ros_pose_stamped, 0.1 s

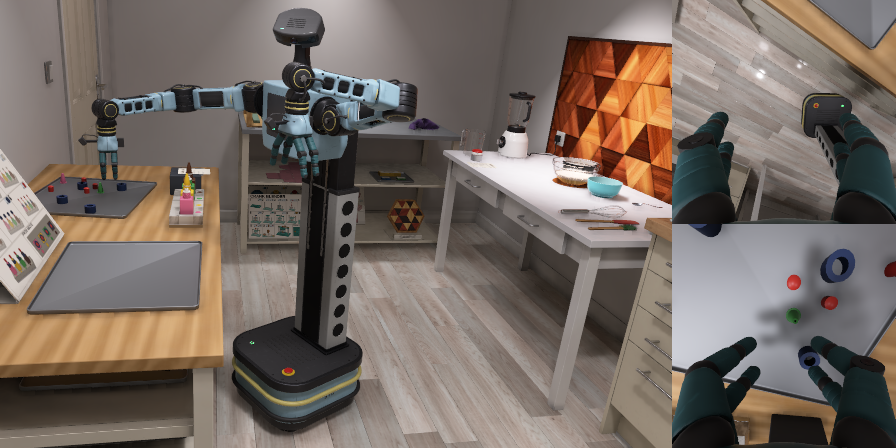R 550 -419 919, -1 1 -100, -37 -93 -1, 56, tips 18 -36 131, 19 36 131, -19 36 131, -19 -35 131. L 389 419 1123, 0 0 -100, 0 -100 0, 112, tips 19 66 131, 19 -66 131, -19 -66 131, -19 66 131. Base. Camera 1268 1558 1482, -64 -70 -33, -75 65 7
right_pose: {position: {x: 0.5499, y: -0.4195, z: 0.9194}, orientation: {x: -0.982, y: 0.188, z: 0.004, w: 0.004}}
right_gripper: {position: 0.0558}
right_thumb: {thumb_x: 0.0182, thumb_y: -0.0362, thumb_z: 0.1313}
right_index: {index_x: 0.0186, index_y: 0.0358, index_z: 0.1314}
right_middle: {middle_x: -0.0186, middle_y: 0.0357, middle_z: 0.1309}
right_ring: {ring_x: -0.0186, ring_y: -0.0354, ring_z: 0.1311}
left_pose: {position: {x: 0.3886, y: 0.4190, z: 1.1234}, orientation: {x: 1.000, y: 0.000, z: -0.001, w: 0.000}}
left_gripper: {position: 0.1117}
left_thumb: {thumb_x: 0.0186, thumb_y: 0.0661, thumb_z: 0.1311}
left_index: {index_x: 0.0186, index_y: -0.0661, index_z: 0.1310}
left_middle: {middle_x: -0.0186, middle_y: -0.0661, middle_z: 0.1310}
left_ring: {ring_x: -0.0186, ring_y: 0.0661, ring_z: 0.1310}
base: {forward: 0.0000, left: 0.0000, turn_left: 0.000}

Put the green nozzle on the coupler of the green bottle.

right_pose: {position: {x: 0.5585, y: -0.4380, z: 0.9037}, orientation: {x: -0.978, y: 0.210, z: 0.001, w: 0.000}}
right_gripper: {position: 0.0561}
right_thumb: {thumb_x: 0.0182, thumb_y: -0.0366, thumb_z: 0.1310}
right_index: {index_x: 0.0186, index_y: 0.0369, index_z: 0.1312}
right_middle: {middle_x: -0.0186, middle_y: 0.0356, middle_z: 0.1310}
right_ring: {ring_x: -0.0186, ring_y: -0.0358, ring_z: 0.1312}
left_pose: {position: {x: 0.3884, y: 0.4190, z: 1.1234}, orientation: {x: 1.000, y: 0.000, z: -0.001, w: 0.000}}
base: {forward: 0.0001, left: -0.0003, turn_left: 0.000}
